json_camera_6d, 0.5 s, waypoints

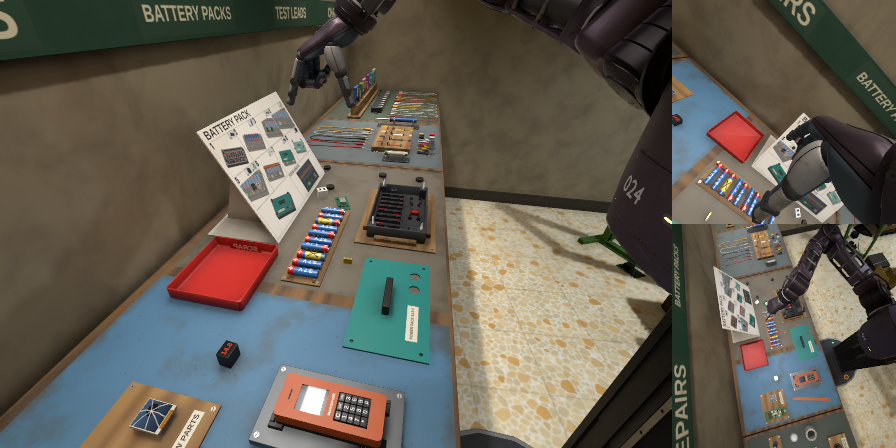R -26 -199 522, 1 84 54, -97 -12 20, 61, tips 13 -11 103, 13 89 104, 5 37 64, -9 34 60, -18 32 55. Base. Camera 1266, -1 -84 -54
{"arm": {"position": [-0.026, -0.199, 0.522], "rotation": [-0.234, 0.529, -0.815, -0.972, -0.117, 0.203], "gripper": 0.061, "thumb": [0.013, -0.011, 0.103], "index": [0.013, 0.089, 0.104], "middle": [0.005, 0.037, 0.064], "ring": [-0.009, 0.034, 0.060], "little": [-0.018, 0.032, 0.055]}, "base": [0.000, 0.000, 0.000]}

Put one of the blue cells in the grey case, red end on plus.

{"arm": {"position": [-0.026, -0.188, 0.554], "rotation": [-0.371, 0.506, -0.778, -0.928, -0.192, 0.318], "gripper": 0.038, "thumb": [0.013, 0.006, 0.105], "index": [0.013, 0.072, 0.106], "middle": [0.006, 0.037, 0.063], "ring": [-0.008, 0.034, 0.056], "little": [-0.018, 0.033, 0.050]}, "base": [0.000, 0.000, 0.001]}
